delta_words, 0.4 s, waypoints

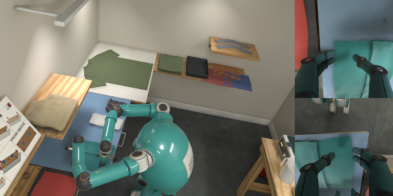R -105 1501 1023, -5 99 10, -14 9 -99, 43, tips 0 -31 145, 12 29 146, -12 30 147. L -288 1501 1052, -11 99 11, 15 -9 98, 43, tips 0 31 145, 12 -30 147, -12 -30 146. Base. Camera 2351, 8 64 76, 99 -13 0

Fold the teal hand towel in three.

R near 5 tipnear 1t500500500i500500500m500500500 L near 4 tipnear 1 close 1t500500500i500500500m500500500 B500500500
